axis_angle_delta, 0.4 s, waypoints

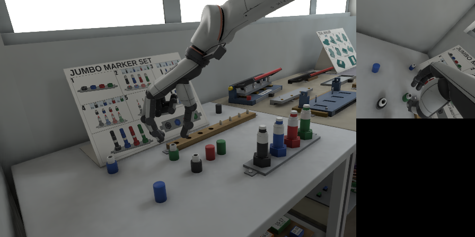R 618 336 928, 1 0 -100, 42 91 1, 42, tips 21 35 176, 34 98 178, 9 98 178, -14 57 93, -30 55 84. Base. Camera 60 553 1167, 87 -37 -32, -42 -90 -10

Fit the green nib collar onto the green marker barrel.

position: 0.0 0.0 -4.8; gripper: 4.2; thumb: 0.0 0.0 0.0; index: 0.0 0.0 0.0; middle: 0.0 0.0 0.0; ring: 0.0 0.0 0.0; little: 0.0 0.0 0.0
base: 0.0 0.0 0.0
